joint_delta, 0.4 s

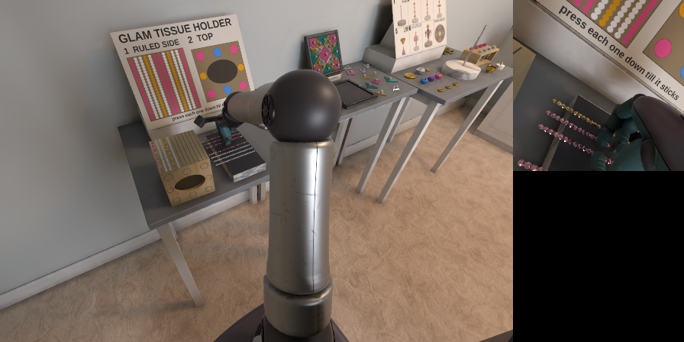R joints 31 32 16 88 -2 21 -10, 648 -168 34, 6 -1 -100, 99 -15 6, 0, tips 17 36 106, 18 58 108, 6 43 74, -10 40 66, -22 39 59. Torso joints 490. Base. Camera 11 109 579, 59 -38 -71, -54 -84 0

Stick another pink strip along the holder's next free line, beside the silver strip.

R501507500505500489497500t500500500i500499500m500500500r500500499l500500499 B500500500
